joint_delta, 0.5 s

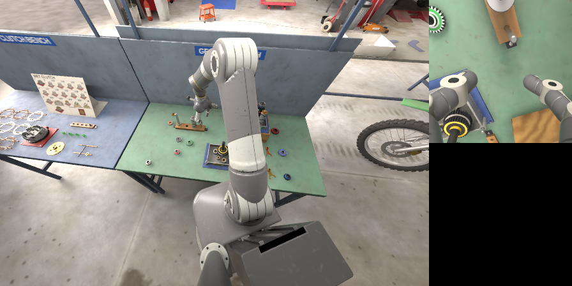R joints 8 40 10 95 -26 52 43, 651 -13 169, 2 -4 -100, 67 -74 4, 56, tips 0 -41 176, 30 122 159, 0 39 178, -30 124 157. Torso joints 916. Base. Head -19 58. Camera 6 133 892, 51 -17 -84, -33 -95 0

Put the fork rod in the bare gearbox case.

R449545469418482516557499t500499500i500503497m500500500r500500500 B500500500 E501500
